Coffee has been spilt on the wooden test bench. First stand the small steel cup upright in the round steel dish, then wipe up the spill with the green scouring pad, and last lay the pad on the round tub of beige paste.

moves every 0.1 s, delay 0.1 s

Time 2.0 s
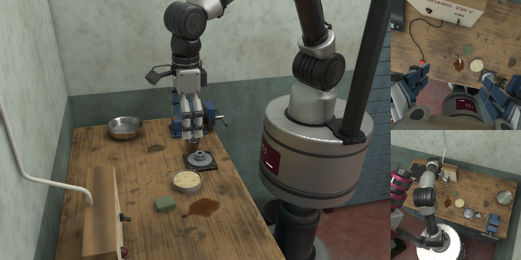C531 R497609440500600500476500597120e561515481

hold
R500502503500502500500
R500506509501504500496
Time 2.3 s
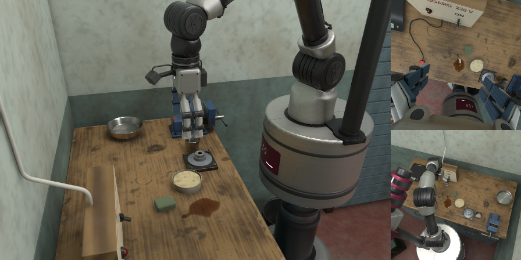C531 R497610440500600500477500597120e561515481

R501512519502509500500
R501519530503515501495
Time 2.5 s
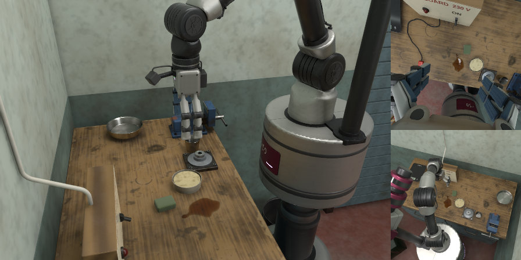C531 R497612443500600501482499598116e561515482

R502525540504521502500
R502529547505524502495
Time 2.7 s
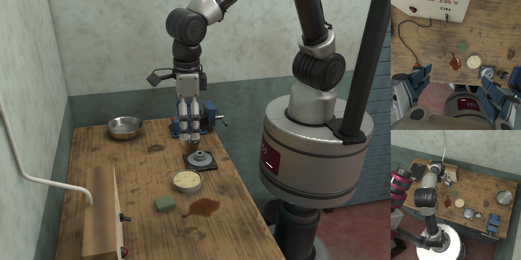C531 R497617451499600504496496600113e561514484

R502530549505524503500
R501531549505524503495
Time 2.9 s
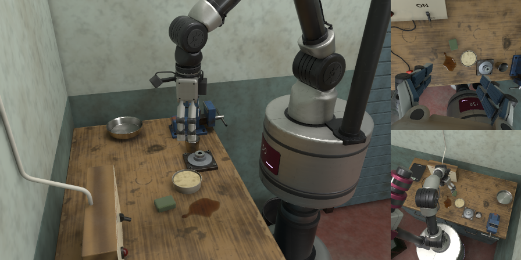C531 R497623461499600508514493599109e560514486

R502530549505525503500
R502531551506525504496
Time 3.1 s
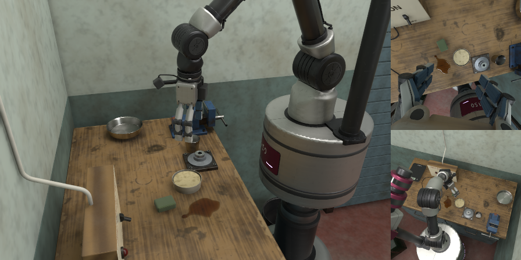C531 R497629471498599511531490595105e558515488

R502531551506525505500
R502531550505525505496
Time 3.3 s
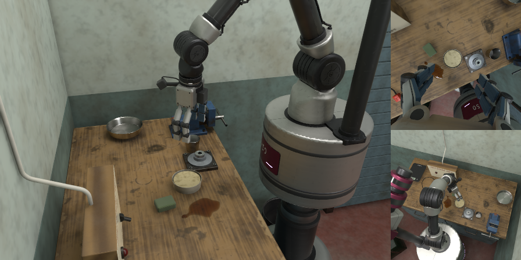C531 R498636481497599515548488587102e556515490

R501531549505525505500
R501531549505524506495
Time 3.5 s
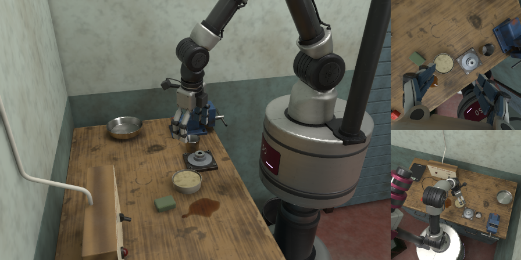C531 R498642491497598518563488577099e552517492

R502531549506524507500
R502531550505524507495
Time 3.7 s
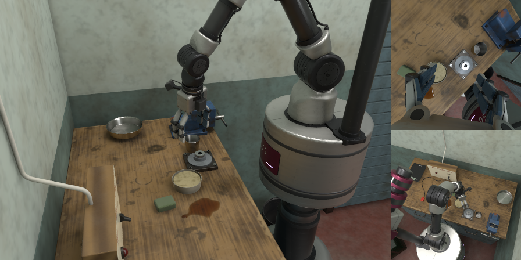C531 R498649501496597522576488564095e548519495

R501531549505524507500
R501531550505525508496
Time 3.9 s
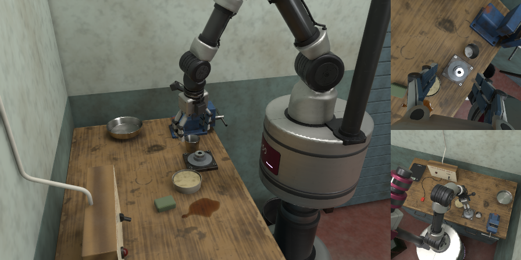C531 R498655512496597526586491550091e543522498

R501530547505523508500
R502527544504521508500
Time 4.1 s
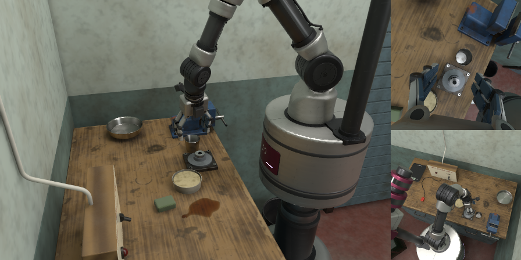C531 R498661521495596529594494535088e538526503

R501521534504516506500
R500514523503511505500
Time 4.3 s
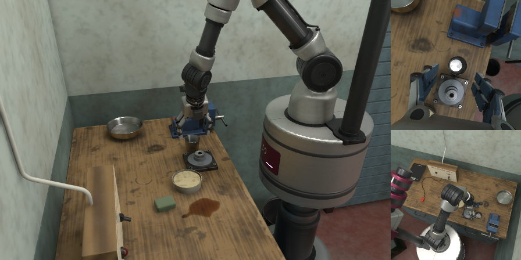C531 R499666529495595532597498523088e534529506

R499507512502506503500
R499502505
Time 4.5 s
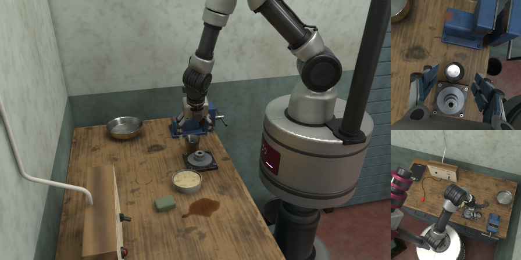C531 R499668532494594533598500518088e533531508

hold
hold
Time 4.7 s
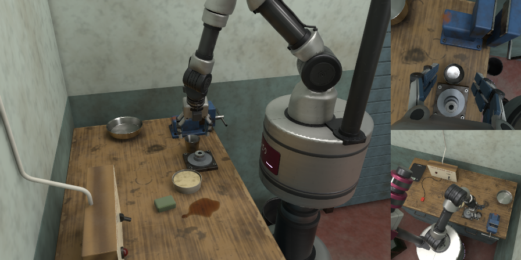C531 R499668532494594533598500517088e532531508

R499501500500500500496
R499504501
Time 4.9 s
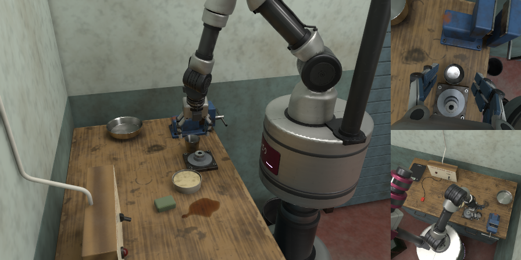C531 R498668532494594533598500518088e532531508

R499509502500500500489
R498517504
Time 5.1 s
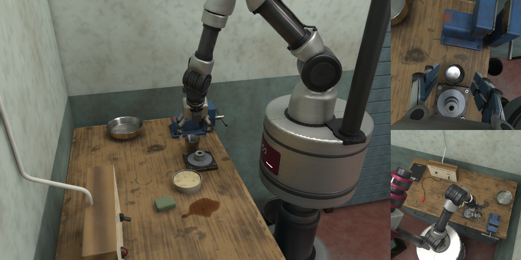C531 R498670533494594533598500517081e531532508

R497522505500501500493
R498520504
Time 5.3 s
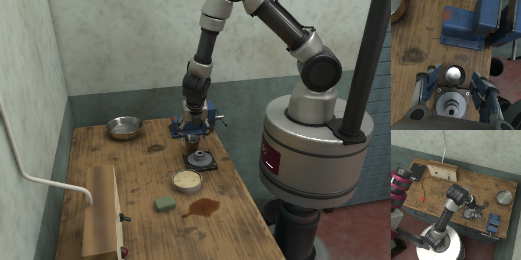C531 R498674534494594533599500517074e528536509

R498514503
hold
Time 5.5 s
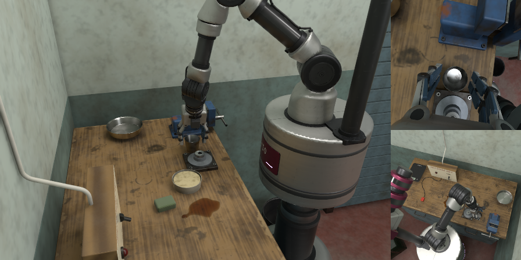C531 R497677534495594533599500516074e526539510

hold
R500500500
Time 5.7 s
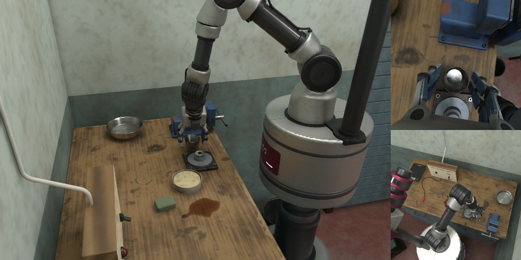C531 R497678534494594533599500516074e526539510

R500500500500500500476
hold
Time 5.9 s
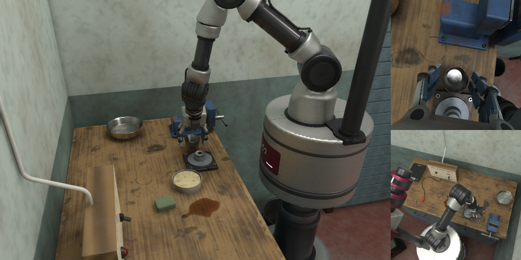C531 R497678534494594533599500516074e525539510

R500500500
hold
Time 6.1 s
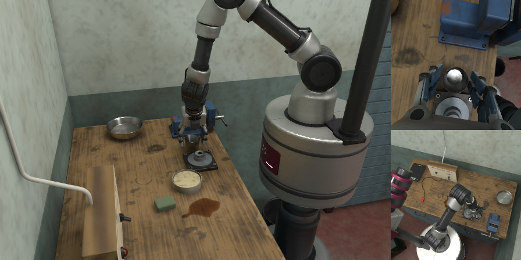C531 R497678534494594533599500516063e525539510

hold
hold
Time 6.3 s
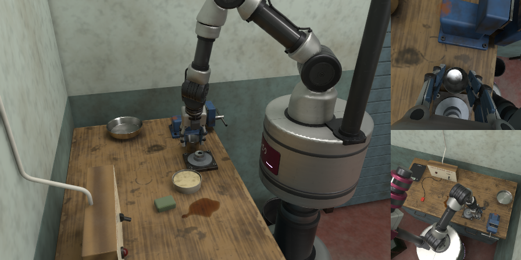C531 R497678534494594533599500516057e526539510

hold
hold
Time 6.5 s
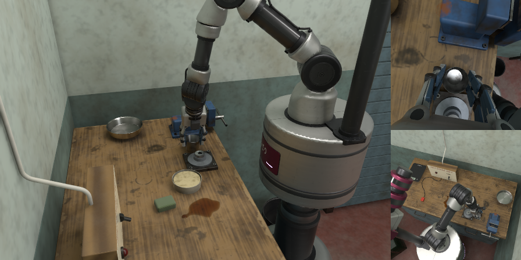C531 R497678534494594533599500516057e526539510

R500494500500500500490
R500486500
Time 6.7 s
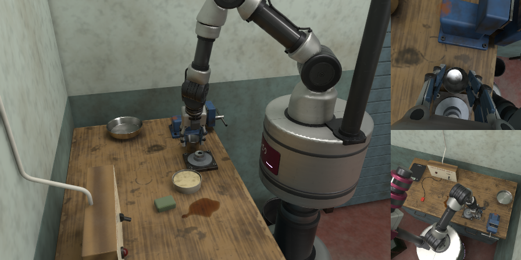C531 R497677534494594533599500516057e526538510

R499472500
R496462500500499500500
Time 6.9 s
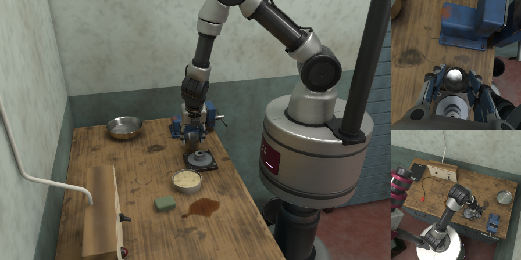C531 R497672534494594533599500516057e529535510

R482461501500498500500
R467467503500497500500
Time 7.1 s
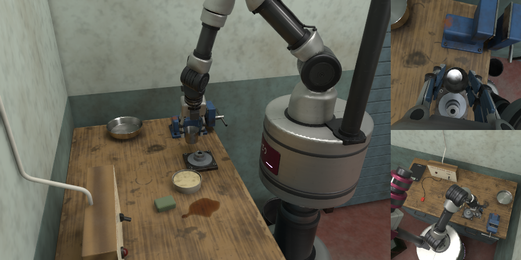C531 R495664534494594533598500518057e534529509

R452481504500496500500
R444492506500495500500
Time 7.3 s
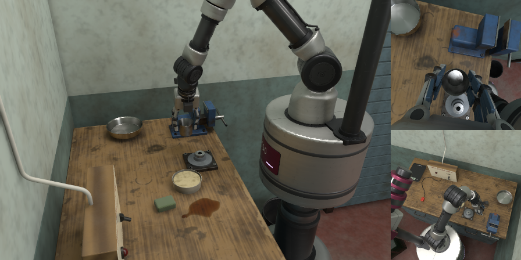C531 R486659535493594533598500520055e534529509

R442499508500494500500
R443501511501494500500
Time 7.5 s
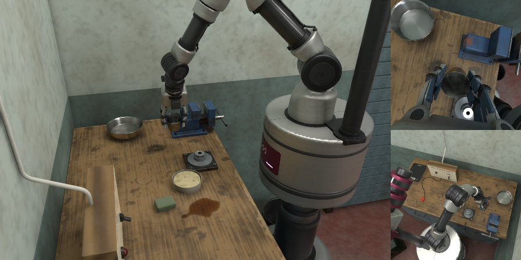C531 R474659536492594532597500524055e530534510

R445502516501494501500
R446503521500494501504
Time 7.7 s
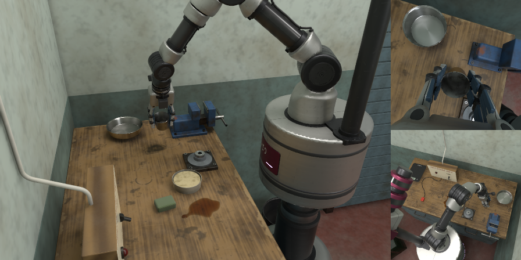C531 R463659539491594533596499528055e525540511

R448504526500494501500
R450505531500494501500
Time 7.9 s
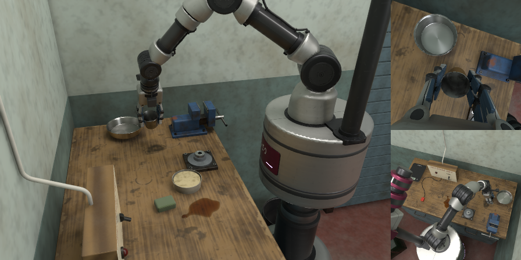C531 R452660544490594532595499532055e520547514

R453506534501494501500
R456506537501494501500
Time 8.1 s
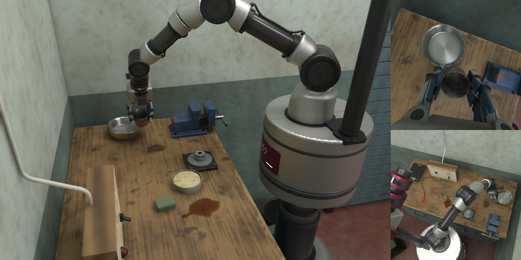C531 R442661550489594531593499536055e516555517

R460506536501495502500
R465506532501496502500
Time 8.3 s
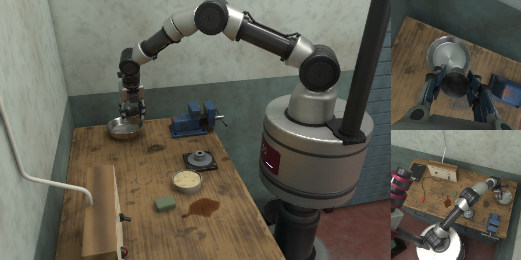C531 R434662557488594531592499539055e513564521

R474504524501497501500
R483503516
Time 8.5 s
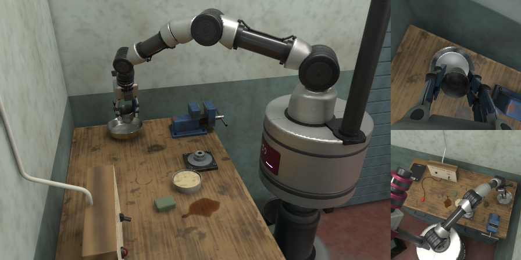C531 R428663562487594531591500541055e511573524

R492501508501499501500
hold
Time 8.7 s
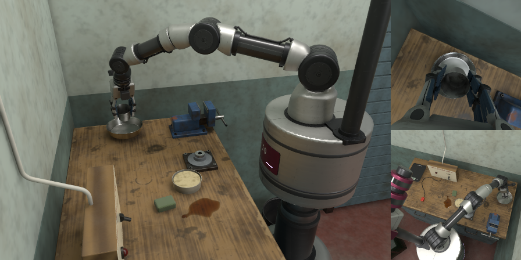C531 R426664564486594531591500542055e510577524

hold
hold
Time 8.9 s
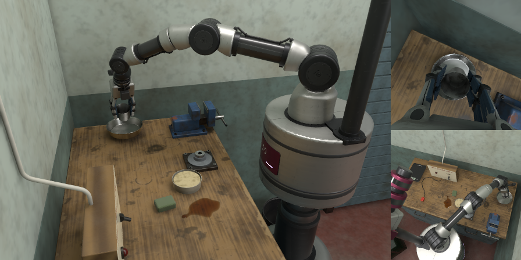C531 R426664564486594531591500542055e510577524

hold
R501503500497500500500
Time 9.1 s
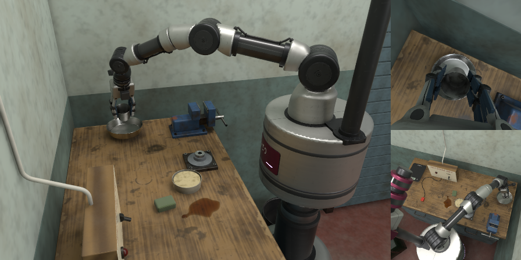C531 R426664564486594531591500542055e510577524

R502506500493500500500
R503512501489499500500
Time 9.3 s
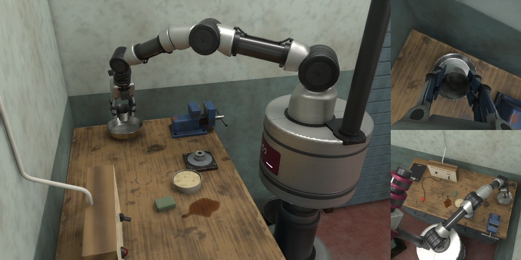C531 R426665564486595527591502542055e510578526

R504515501486499500500
R504518501484499500500
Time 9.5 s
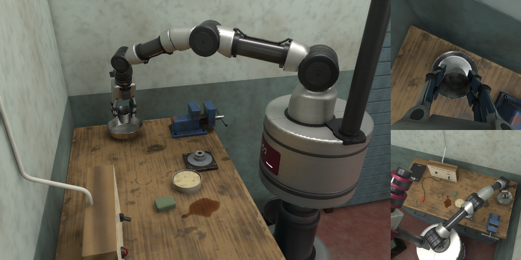C531 R427668564486597518590505542055e511581529

R503519500484499501500
R502520500488499501500
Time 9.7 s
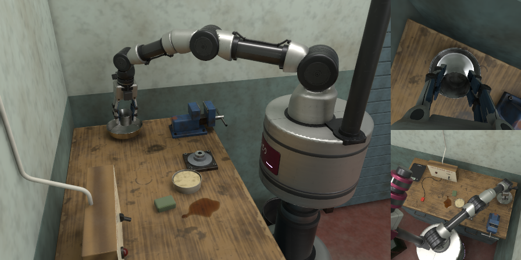C531 R428672564486599507590510542055e511587533

R502518500493499500500
R501515500
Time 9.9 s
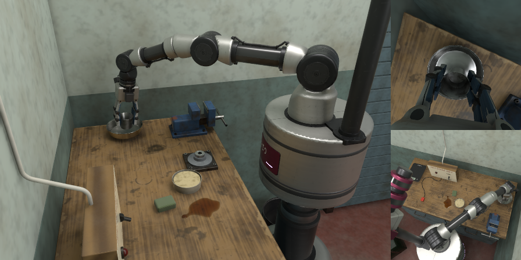C531 R428675564485599501590513542055e512592534

R500512500
hold
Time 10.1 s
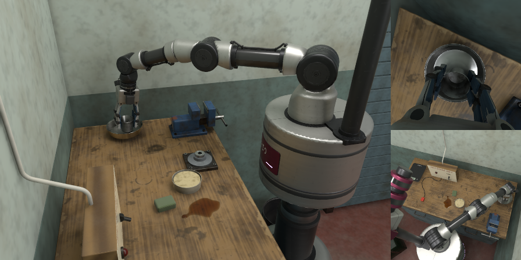C531 R428678564486599501590513542055e512596535

R500502500
hold
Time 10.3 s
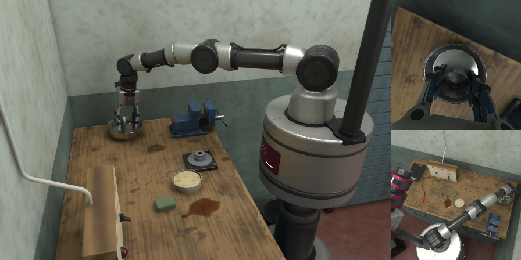C531 R428678564486599501590513542055e512596535

hold
R500501500500500500516
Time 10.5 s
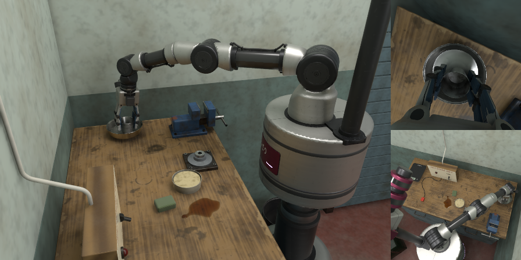C531 R428678564486599501590513542055e512596535

hold
hold
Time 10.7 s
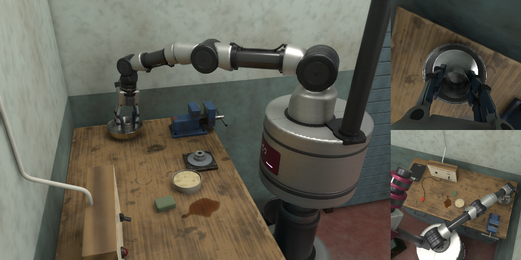C531 R428679564486599501590513542059e512596535

hold
hold
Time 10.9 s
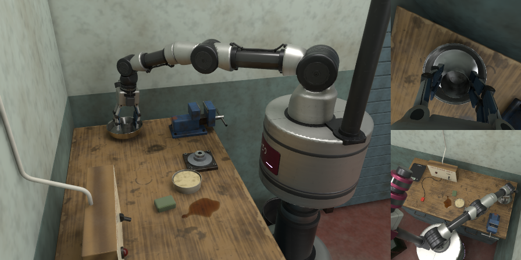C531 R428679564486599501590513542071e512596535

hold
hold
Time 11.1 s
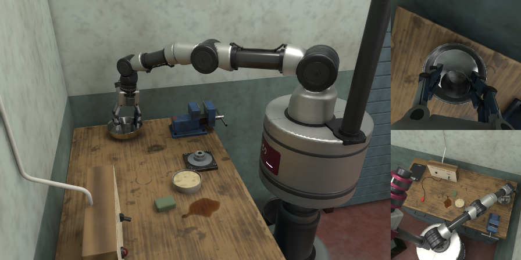C531 R428679564486599501590513542071e512596535

hold
R501494500
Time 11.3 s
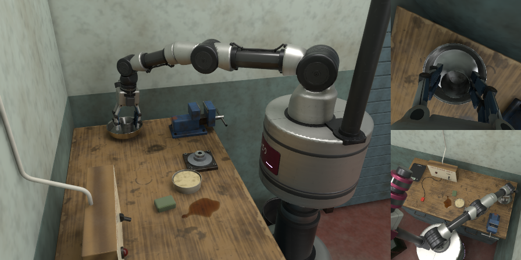C531 R428679564486599501590513542071e512596535

R502486500
R504473500
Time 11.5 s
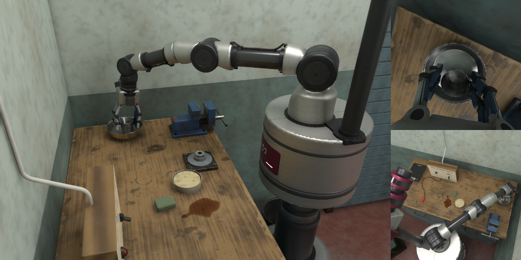C531 R428676564486599501590513542071e512592535

R506464498
R510461489501496500500
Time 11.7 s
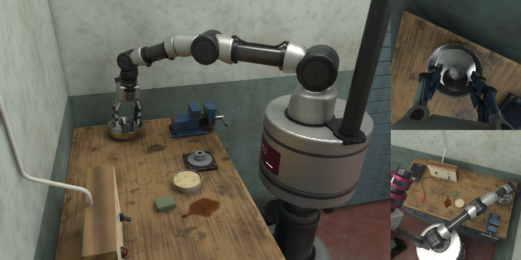C531 R429669564485599501590513542071e512583535

R515466476501491500500
R520481462501485500500
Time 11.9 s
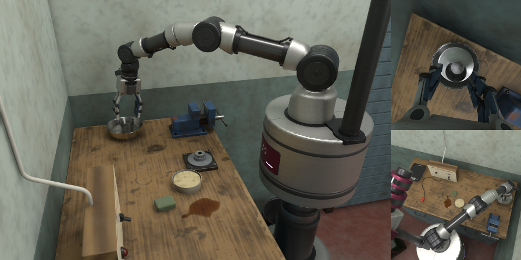C531 R432662560485599501587513547071e514571532

R522495453502481499500
R523505448502480499500
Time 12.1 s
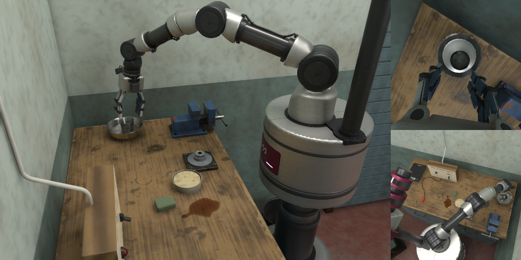C531 R437661551485599500580512558071e516561528

R522506447502479499497
R522506448502479499500
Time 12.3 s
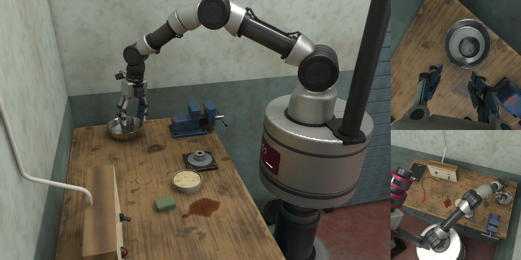C531 R441662540485599500571511569070e518554523

R522506448502479499500
R522506448502480499500
